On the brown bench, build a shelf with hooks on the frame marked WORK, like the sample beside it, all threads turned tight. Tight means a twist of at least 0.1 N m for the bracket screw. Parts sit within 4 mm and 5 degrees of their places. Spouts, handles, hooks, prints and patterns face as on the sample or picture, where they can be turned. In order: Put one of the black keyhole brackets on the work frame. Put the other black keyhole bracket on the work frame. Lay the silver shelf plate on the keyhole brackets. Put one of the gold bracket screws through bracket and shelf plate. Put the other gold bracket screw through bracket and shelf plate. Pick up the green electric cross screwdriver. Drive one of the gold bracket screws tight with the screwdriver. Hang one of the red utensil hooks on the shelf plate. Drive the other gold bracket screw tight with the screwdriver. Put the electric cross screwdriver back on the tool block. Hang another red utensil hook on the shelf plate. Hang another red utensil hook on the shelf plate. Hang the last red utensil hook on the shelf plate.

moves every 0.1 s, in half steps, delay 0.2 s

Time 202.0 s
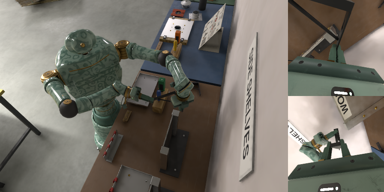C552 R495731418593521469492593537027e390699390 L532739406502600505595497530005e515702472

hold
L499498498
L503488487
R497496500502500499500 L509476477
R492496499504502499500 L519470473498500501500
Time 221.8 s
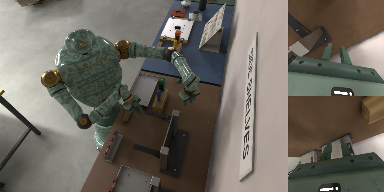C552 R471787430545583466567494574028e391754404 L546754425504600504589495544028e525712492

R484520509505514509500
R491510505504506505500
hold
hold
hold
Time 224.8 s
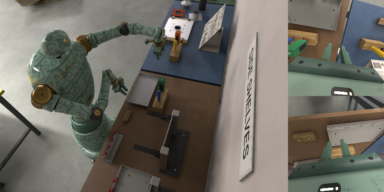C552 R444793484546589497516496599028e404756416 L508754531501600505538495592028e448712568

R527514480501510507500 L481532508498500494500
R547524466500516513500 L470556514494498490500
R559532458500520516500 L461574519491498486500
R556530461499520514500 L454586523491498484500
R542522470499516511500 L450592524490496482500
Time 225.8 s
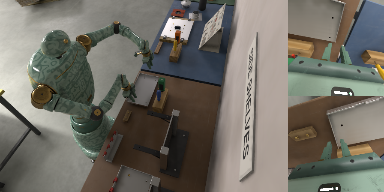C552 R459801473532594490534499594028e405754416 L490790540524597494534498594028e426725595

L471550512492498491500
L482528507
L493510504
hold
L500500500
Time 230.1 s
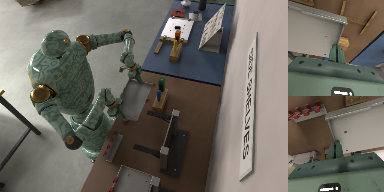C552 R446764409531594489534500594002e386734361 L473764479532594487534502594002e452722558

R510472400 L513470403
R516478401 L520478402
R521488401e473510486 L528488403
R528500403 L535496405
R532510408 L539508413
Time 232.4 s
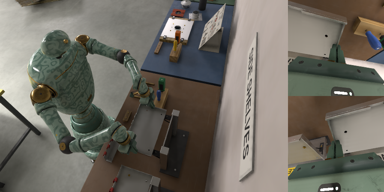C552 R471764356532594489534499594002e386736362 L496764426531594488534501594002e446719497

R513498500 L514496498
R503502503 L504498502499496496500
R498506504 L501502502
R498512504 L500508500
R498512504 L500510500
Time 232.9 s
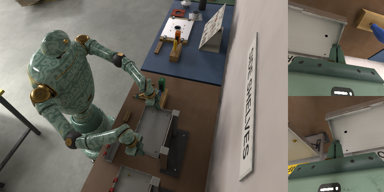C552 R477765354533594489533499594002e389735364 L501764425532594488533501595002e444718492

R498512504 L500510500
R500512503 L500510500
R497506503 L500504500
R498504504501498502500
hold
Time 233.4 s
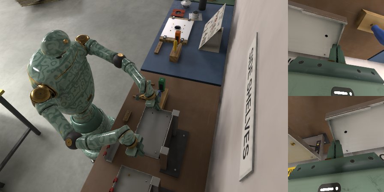C552 R476768354533594489533499594002e389736364 L501767425533594488532501595002e444719492

R498502501
R498504501501498502520 L502500499500498500520
hold
hold
hold
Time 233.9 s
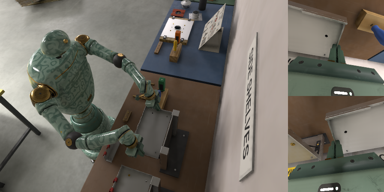C552 R476768355533594489533499594002e389736365 L502767425533594488533501595022e443719492

hold
hold
R500502503 L498498501
R497490503 L496484501
R492476506 L490468503
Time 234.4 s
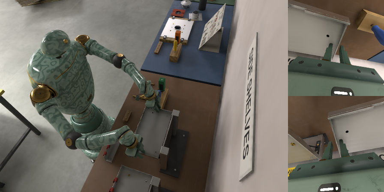C552 R476768354532594490532499595022e389736364 L502767425533594488532501595022e443719492

R480456517498494501500 L466456515503508500500
R465448530498486504500 L439454527507516502500
R448454547498478507500 L418466540509526505500
R437466558496470508500 L404486547511532507500e532502578
R430476566498466510500 L399506551512534508500
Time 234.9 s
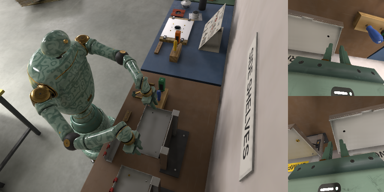C552 R471759359531595491526500597022e386734361 L493758429531594488539498592022e450718504

R430480569498466510500 L399522554513536510500
R430484569496466511500 L403538553512536511500
R431488571496466511500e477488482 L407550552513536513500
R431488571499466511500e483486486 L412560551513536513500
R432488568499466511500e486482486 L415566551512536511500
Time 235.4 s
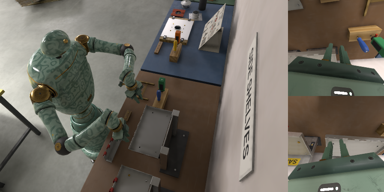C552 R453753376526597496496505600022e377731354 L467763442522597489566493575022e454722521

R435488562498470510500 L421572548512536511500
R443490556498472510500 L425576547512536511500
R457492542498478507500 L431578545510536512500e485560528
R472494529500486506500 L435578541510536512500e481564527
R486498517 L444574536510534512500
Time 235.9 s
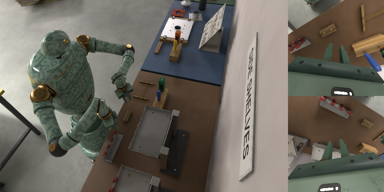C552 R437751392519598500468506595022e375726352 L446781455511599494587494548022e453735530

R495500507501498502500 L450568531507530512500
L462552524505524509500
L474534516504516505500
L486516509503508503500
L495506504
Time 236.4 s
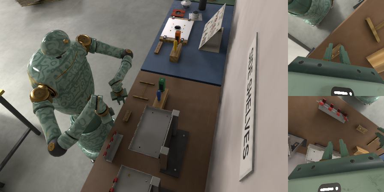C552 R434750395517599501464506593022e375725352 L434798463501600499597500523022e448747535

hold
hold
hold
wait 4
L500500500 B501501498
B506504490
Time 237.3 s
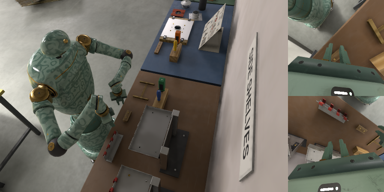C552 R434750395517599501464506593022e375725352 L433800463500600499598501521022e448748535

B512507479
L503500500 B517510470
B520512465
B521513462
R498498501 B520513463
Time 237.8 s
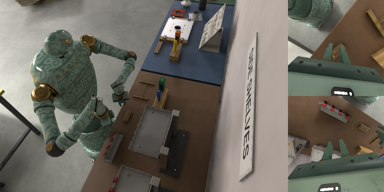C552 R435750389517599499472506596022e372725351 L439800458499600499599501513022e460748528

B517512468
B513509476
B508504487
hold
hold
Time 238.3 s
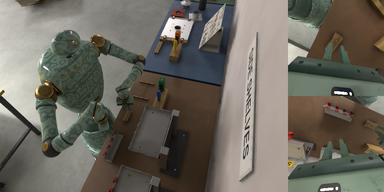C552 R434750382517599498482506598022e367725351 L446800450499600499600501502022e473748518

hold
hold
hold
hold
hold
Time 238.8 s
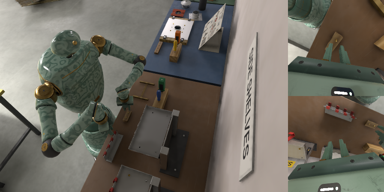C552 R434750382517599498482506598022e367725350 L445800450499600499600501503022e473748518

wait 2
L500510500
L498522501
L498532501
L498534501
L498522501
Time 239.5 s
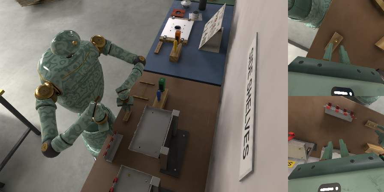C552 R434750382517599498482506598022e367725350 L445803450499600499600501503022e472750518

L498510501
hold
L500500500
hold
hold
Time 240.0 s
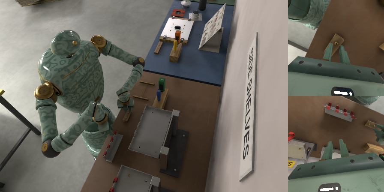C552 R434750382517599498482506598022e367725350 L445807450499600499600501503022e471752519

hold
L498504504500502500500
L500512506
L500520506
L500522503
L498520501
L500518500
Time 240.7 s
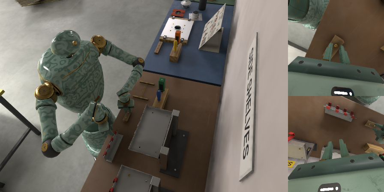C552 R434750382517599498482506598022e367725350 L445811451499600500600501502022e470754520

L500512500
L500506500
L500506500500500500478
hold
hold
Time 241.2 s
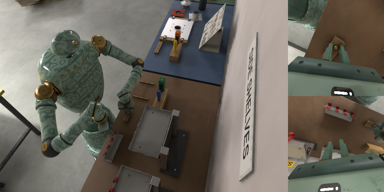C552 R434750382517599497482506598022e367725350 L445813451499600499600501502022e469756520

hold
L498498501
L498484501
L506460495
L517436489
R500504506500498500500 L527420480e523450481
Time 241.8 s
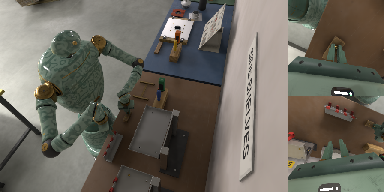C552 R434750382517599498482506598022e367725350 L445811451499600499600501502009e470753519

R503514516498494501500 L535412473e523444475
R503530531500490503500 L538408468e522438471
R506544547500486506500 L539406465e518432469
R509556560500480506500 L534406463e514430467
R508564569500476506500 L530406464e510430465
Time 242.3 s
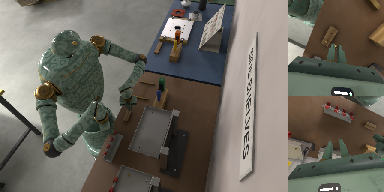C552 R435755387515599498477505597022e371729352 L454789444499600499600501502009e476738513

R509570573500476506500 L529408460e505432462
R509570573498476507500 L534410453e498436457
R509570573498476507500 L543422448
R509570573500476506500 L555434444
R511570575500476506500 L568452441
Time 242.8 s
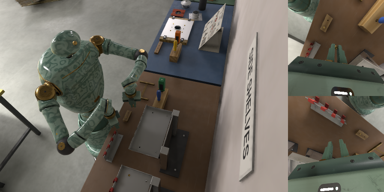C552 R437773405509600499456505590022e382743362 L463764433499600500600501501009e477720502

R511570575500474506500e529560562 L579470442
R509568573500474506500e524562566 L581492447
R509568573500476506500e519560570 L581514456
R509568570498476507500e517554570 L568530466
R510566568498478507500e512550571 L550536479
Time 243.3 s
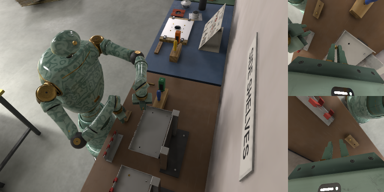C552 R440792425503600500436502577022e389758378 L482756418498600500600502501009e469716486

R508556559498480504500 L532530491
R505542546500484503500 L516518497
R502526530500490500500 L506506498
R502512514
R500504503
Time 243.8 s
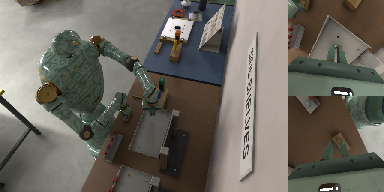C552 R442806440498600499424499564022e392767393 L491763414499600500600501501009e464717480

R500500500500500500500
hold
hold
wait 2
R498506504 L499506514496500498500
R495514507 L499510527493500495500
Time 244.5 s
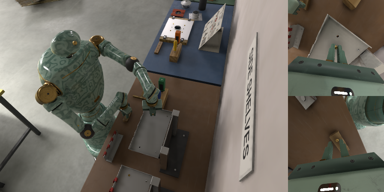C552 R442807441499600499423499564022e391768393 L492763414499600500600501501009e464717480

R495520507 L497514534491500495500
R497522503 L497512531491500495500
R498522501 L495510519
R500518500 L496506508
R500510500 L498510501
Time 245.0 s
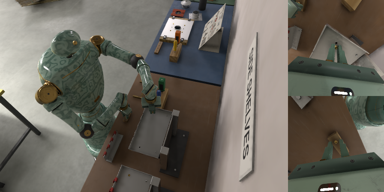C552 R442812442498600499423499564022e389771395 L491765420504600492600496502009e473724494

R500506500500500500478 L500512500
L499510498
hold
L497504500
L497504503
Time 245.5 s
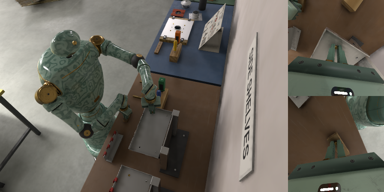C552 R442813442498600499423499564009e389771396 L491768420504600492600496502009e472725494

L500504503
L501506502
hold
R499504498
R499490498
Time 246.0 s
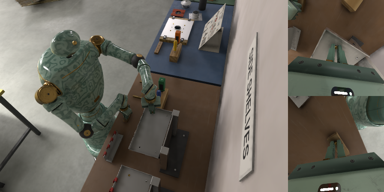C552 R442813442499600499423499564009e389771396 L491768420504600492600496502009e473725494

R499472496e508490491
R503446479e515474474
R506430461
R509422443
R510420431
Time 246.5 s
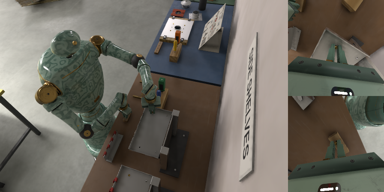C552 R442806439499600499423500564009e392766390 L491768420504600492600497502009e473725494

R512420424e509420427
R512420424
R515422425
R518424425
R521426422
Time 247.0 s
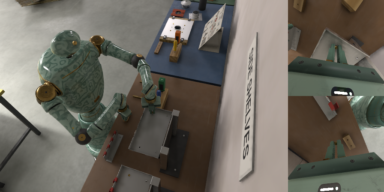C552 R445785421499600499423499564009e394746373 L491768420504600492600497502009e473725494

R523428421
R527430420500500500500
R530434420e498438478
R536440418e499436483
R541446416
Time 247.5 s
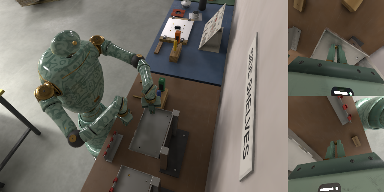C552 R451766400498600500423499564009e392730365 L491768420504600492600497502009e473725494

R551460415
R560478419e528476521
R567504431e540490535
R567528446
R557540468
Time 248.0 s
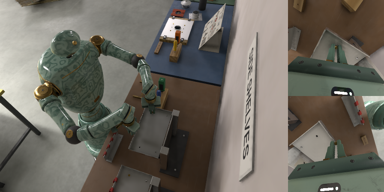C552 R464755378498600500423498564009e398720368 L491768420504600492600497502009e473725494

R543538482
R525526492
R510514499
hold
R501502502
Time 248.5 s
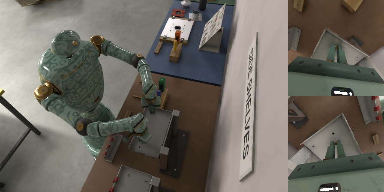C552 R476763371499600500423499564009e406722377 L491768420504600492600497502009e473725494

hold
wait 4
R501502502
hold
hold
hold
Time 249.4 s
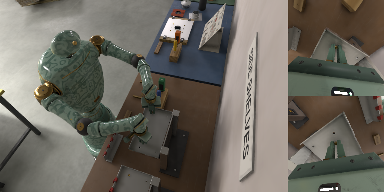C552 R476763371499600499423500564009e406723377 L491768420504600492600497502009e473725494

R494504490 L501506502500500500513
R486510480502500499500
R482512476
R482512479502500499500
R488510486
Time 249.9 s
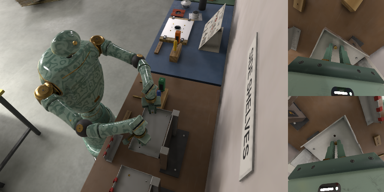C552 R474765368499600500423500564009e403725374 L492768421503600492600497502022e473725495

R495508494 L498502501
R499508498 L498490501
R500512500 L498476501
R498508501 L498464501
R498506501 L500466500
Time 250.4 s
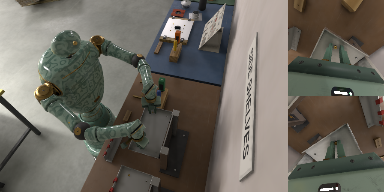C552 R472768366500600500423500564009e402726373 L491766421503600492600497502022e473724495

L500478500
R497506497
R497508497 L500500500
R496508501
hold
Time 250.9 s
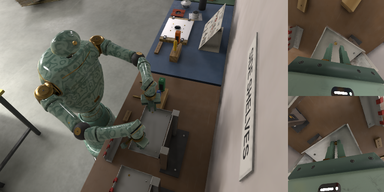C552 R472768366500600500423500564009e401727373 L491761421504600492600497502022e473721494

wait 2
R497504500
R497500500
R497498500
hold
R500498500
